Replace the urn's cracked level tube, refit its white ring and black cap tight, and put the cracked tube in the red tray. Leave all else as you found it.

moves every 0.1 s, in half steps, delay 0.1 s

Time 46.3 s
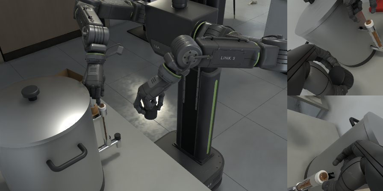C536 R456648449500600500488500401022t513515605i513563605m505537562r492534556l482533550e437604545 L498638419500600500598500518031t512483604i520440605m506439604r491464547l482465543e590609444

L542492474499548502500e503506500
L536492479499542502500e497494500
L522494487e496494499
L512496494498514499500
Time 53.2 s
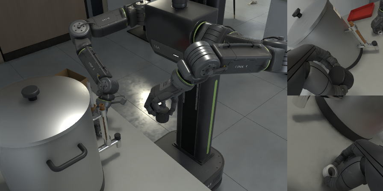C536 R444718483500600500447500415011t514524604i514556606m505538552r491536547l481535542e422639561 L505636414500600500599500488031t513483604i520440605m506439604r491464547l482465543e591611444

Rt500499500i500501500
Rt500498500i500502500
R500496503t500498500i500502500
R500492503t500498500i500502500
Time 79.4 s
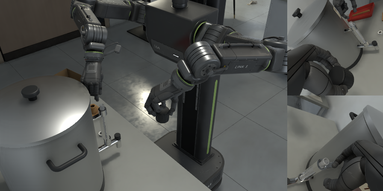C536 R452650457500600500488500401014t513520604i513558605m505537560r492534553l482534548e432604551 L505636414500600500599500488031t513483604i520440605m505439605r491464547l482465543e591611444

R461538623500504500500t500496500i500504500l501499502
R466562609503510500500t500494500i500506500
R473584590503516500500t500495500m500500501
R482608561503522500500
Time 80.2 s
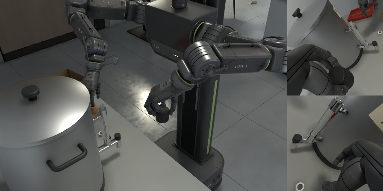C536 R444677482500600500471500404022t512515604i513564605m505537562r492534555l482533550e419613572 L505636414500600500599500488031t513483604i520440605m505439605r491464547l482465543e591611444

R502634504499530502500e500584463
R500630503499528502500e503588462
R502622504499526502500e509582464
R500598503500522500500
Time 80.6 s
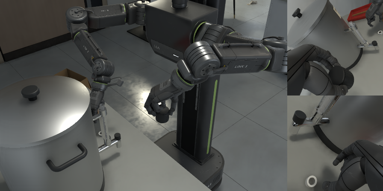C536 R443699482500600500455500411022t512515604i513564605m505537562r492534555l482533550e419626566 L505636414500600500599500488031t513483604i520440605m505439605r491464547l482465543e591611444

R502572504500516500500
R500538503
hold
hold
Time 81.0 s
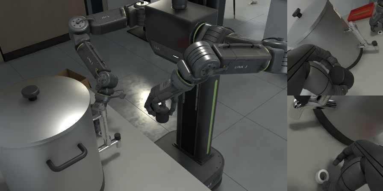C536 R444711482500600501447500415022t512515604i513564605m505537562r492534555l482533550e421635562 L505636414500600500599500488031t513483604i520440605m505439605r491464547l482465543e590611444

hold
hold
R500508503
R500516503
R500524503
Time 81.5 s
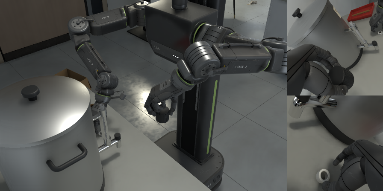C536 R444712482500600500447500415022t512515604i513564605m505537562r492534555l482533550e421636562 L505636414500600500599500488031t513483604i520440605m505439605r491464547l482465543e590611444

R500526503
R500526503
R500522503
R500516503
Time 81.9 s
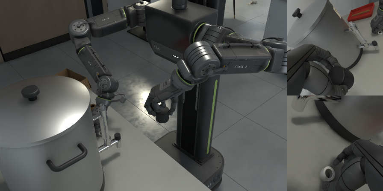C536 R444716482500600501447500415022t512515604i513564605m505537562r492534555l482533550e421639562 L505636414500600500599500488031t513483604i520440605m505439605r491464547l482465543e590611444

hold
hold
Rt500503500i500498500
Rt500505500i500496500
Ri500496500
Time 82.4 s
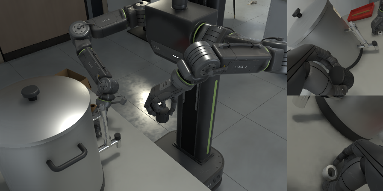C536 R444718482500600501447500415022t513516604i513563605m505537562r492534555l482533550e421641562 L505636414500600500599500488031t513483604i520440605m505439605r491464547l482465543e590611444

Rt500504500i500496500
Rt500503500i500496500
Rt500503500i500496500
Rt500503500i500496500
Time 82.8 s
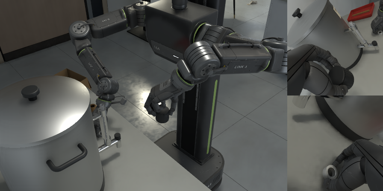C536 R444718482500600500447500415014t513521604i513559605m505537562r492534555l482533550e421641562 L505636414500600500599500488031t513483604i520440605m505439605r491464547l482465543e590611444

Rt500499500i500499500
Rt501506499i501494499m500500499l500500499
Rt501512497i502488497m500500497r500500497l500500498
Rt501517495i502485495
R499498502m500500497l501500498
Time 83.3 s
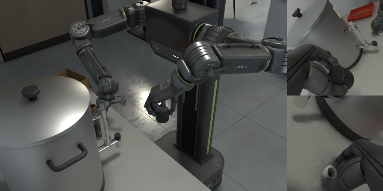C536 R444718482500600500447500415012t513522604i513557605m505537562r492534555l482533550e421641562 L505636414500600500599500488031t513483604i520440605m505439605r491464547l482465543e590611444

R499494502t501516495i502485495m500500497r500500498l501501498
R500480503r500500498
R502462501m500500497r500500498l500500498
R504432495498494499500r500500498l500500498e495454504
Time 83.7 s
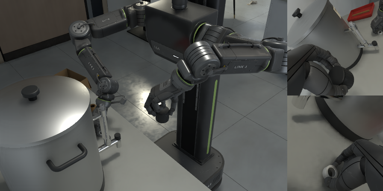C536 R444718482500600500447500415011t513523604i513556605m506537558r492534552l483533547e421640562 L505636414500600500599500488031t513483604i520440605m505439605r491464547l482465543e590611444

R505404486500488500500e494434501
R510384477500482500500m500500498r499500498l500500498e499420502
R512372471500478500500e504416498 Le494498498
R514370468500476500500e508420496
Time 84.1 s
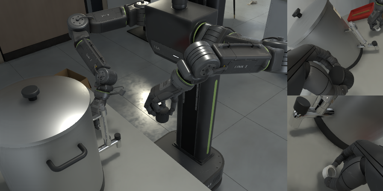C536 R444706481500600500451500413010t512523604i513556605m506537555r492534550l482533545e421631562 L505636414500600500599500488031t513483604i520440605m505439605r491464547l482465543e590611444

R514366465500474500500m500501499r500501499l500501499e510418500
R514368465500474500500e514424498
R514368465498474499500
R515368466498474499500
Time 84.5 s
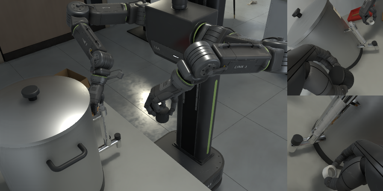C536 R446682474500600500465500406011t512523604i513556605m506538553r492535548l482534543e422617562 L505636414500600500599500488031t513483604i520440605m505439605r491464547l482465543e590611444

R514370465500474500500t502515495m500500499r500501499l500501499
R518374456500474500500
R523386442500476500500e534464458
R530416423498482499500e545476434
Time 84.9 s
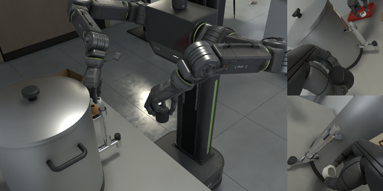C536 R449660467500600500479500402011t513523604i513556605m506538553r492536547l482535542e425608560 L505636414500600500599500488031t513483604i520440605m505439605r491464547l482465543e590611444

R534446408498488499500
R532474417
R524492438
R514498465
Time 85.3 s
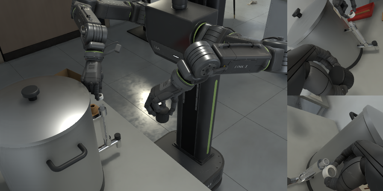C536 R454649453500600501488501401011t513523604i513556605m506538552r492536547l482535542e433605549 L505636414500600500599500488031t513483604i520440605m505439605r491464547l482465543e590611444

hold
hold
R500500503499500502500
hold
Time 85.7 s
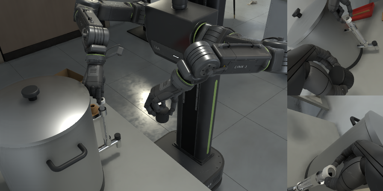C536 R456649449500600500488500401011t513523604i513556605m506538552r492536547l482535542e436606544 L505636414500600500599500488031t513483604i520440605m505439605r491464547l482465543e590611444

hold
R500506503
R499512504 Lt502485497i498509498m500508497
R499516504
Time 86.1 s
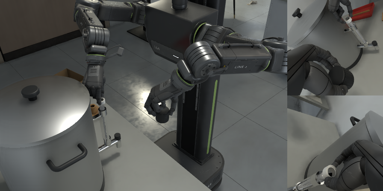C536 R456649448500600500488500401011t513523604i513556605m506538552r492536547l482535542e436606544 L505636414500600500599500488031t513483604i520440605m505439605r491464547l482465543e590611444

R499514504
R500512503
R500512503
R500514503
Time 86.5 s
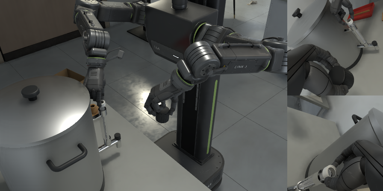C536 R455652449500600500488500401011t513523604i513556605m506538552r492536547l482535542e436607544 L505636414500600500599500488031t514484604i520440605m505440604r491464547l482465543e590611444

R502516504
R500520503
R500522503
R500522503 Lt500484496m500506498
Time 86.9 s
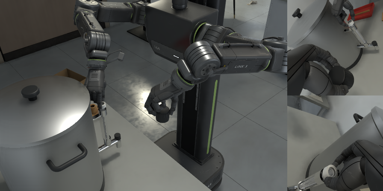C536 R456654449500600500488500401011t513523604i513556605m506538552r492536547l482535542e435609544 L505636414500600500599500488031t514484604i520440605m505440604r491464547l482465543e590611444

R499520504
R499516504
hold
hold
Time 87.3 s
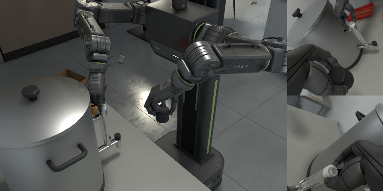C536 R456656449500600500488500401011t513523604i513556605m506538552r492536547l482535542e435610544 L505636414500600500599500488031t513483604i520440605m505440604r491464547l482465543e590611444

Rt503515496
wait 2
R500504503t501508498i501492498 L490500510500488500500
R500500503t499500500i500500501 L477502518500476500500
Rt500499500i500501500 L466504525500464500500
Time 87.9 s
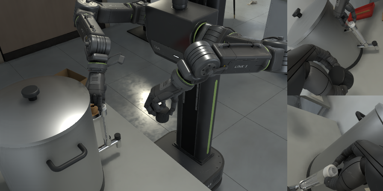C536 R456656449500600500488499401011t513523604i513556605m506538552r492536547l482535542e435610544 L505636415500600500599500490031t513483604i520440605m505439604r491464547l482465543e590611444

R500500503t500499500i500502500 L460504530500458500500
R500498503t500498500i500502500 L458504533499454502500
R500492503t500498500i500503500 L459506534499452502500
R500482503t500497500 L459506534499452502500
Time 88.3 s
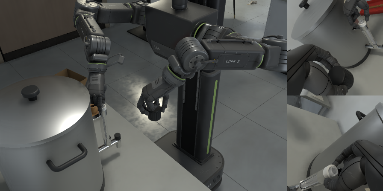C536 R455656449500600500488500401015t513521604i513558605m506538552r492536547l482535542e435610544 L498637419501600500599499512031t513483604i520440605m505439604r491464547l482465543e590609444

R500468507t500497500e505482504 L456506535499452502500
R493454522t500497500i500502500m500499504r500498502l500500502 L456506535502452501500e465476496
R485446544i500502500m500498506r500498505l500499503 L456506535502452501500
R473452572t500498500m500499506r500499504l501498505 L456504535502452501500
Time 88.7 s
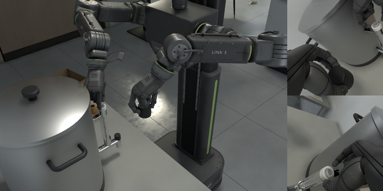C536 R455653449500600500488500401018t513518604i513561605m506538552r492536547l482535542e435607545 L492639423500600500593500536031t513483604i520440605m505439604r491464547l482465543e586606444

R465460596m500500505r500500503l500499503 L456504535499452502500
R458468613t500499501i500501500m500501504r500500502l501498503 L456506535499452502500
R456472619l501499502e453486610 L456506535499450502500
R455474621m500500502r500500502l501499502e461490613 L456506535499450502500
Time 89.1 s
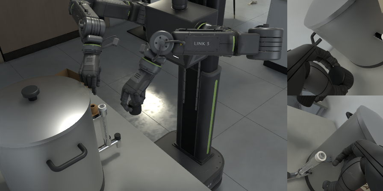C536 R451646460499600499488499401021t513516604i513562605m506536560r492534552l482533547e428604558 L485640428500600500580500560031t513483604i520440605m505439604r491464547l482465543e578600444

R455474621e467496615 L458506533500452500500e421446519
R455474621r500500502l500500501e473504617 L458506533500452500500e416446525
R455474621r500500502e478508616 L456506532500452500500e412450527
R457474618 L458506533499452502500
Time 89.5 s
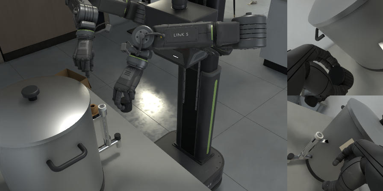C536 R443641480499600499488499401021t513516605i513563605m506536562r492534554l482532549e422602578 L478641433500600500560500580031t513483604i520440605m505439604r491464547l482465543e566592447

R460476610l500500501 L458506533499452502500e408460536
R469482589 L458506533499452502500e404452551
R478486563 L458506533500452500500e401446566
R488492536 L459506532500450500500e403454570
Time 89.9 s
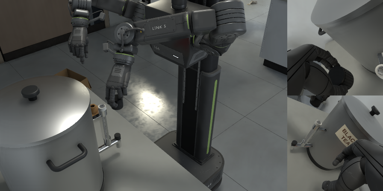C536 R435637500500600499488499401021t513516605i513563605m506536562r492534556l482532550e420605596 L469643439500600500532500595031t513483604i520440605m505439604r491464547l482465543e552584453

R495496516 L459506532500450500500e403466573
L458506529499452502500e406478569
L458506529499454502500e410492560
L463506530499456502500e418504549
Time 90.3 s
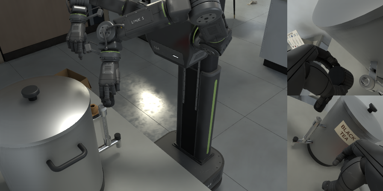C536 R434636505500600500488500401021t513516605i513563605m506536562r492534556l482532550e420606600 L463644444500600500507500600031t513483604i520440605m505439604r491464547l482465543e536577464

L468504526500462500500e430508543
L480502517500474500500e452508531
L491500508
R504498501
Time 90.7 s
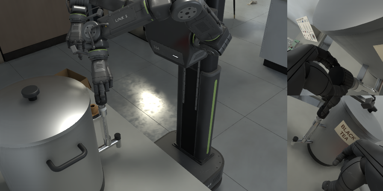C536 R433636505500600500488500401021t513516605i513563605m506536562r492534556l482532550e420605600 L456645449500600500481500598031t513483604i520440605m505439604r491464547l482465543e524577472

hold
hold
hold
Lt500485497
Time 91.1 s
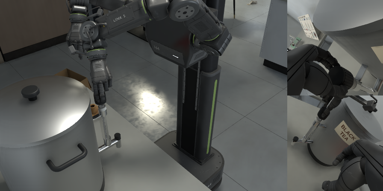C536 R434636505500600500488500401021t513516605i513563605m506536562r492534556l482532550e420605600 L455645449500600500479500598031t513483604i520440605m505439604r491464547l482465543e523578473

hold
L505500496
hold
hold
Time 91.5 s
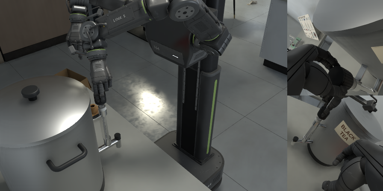C536 R434636505500600500488500401021t513516605i513563605m506536562r492534556l482532550e420605600 L455645449500600500479500598031t511484604i520440605m505439604r491464547l482465543e524578473

hold
hold
L504508501
L504518501
L503528500t502485497i499507498
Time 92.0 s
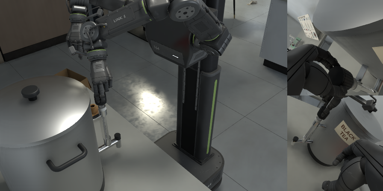C536 R434636505500600500488500401021t513516605i513563605m506536562r492534556l482532550e420605600 L455645449500600500479500598031t511484604i520440605m505439604r491464547l482465543e524578473

L503532500
L503532500
L503530500
L503524500
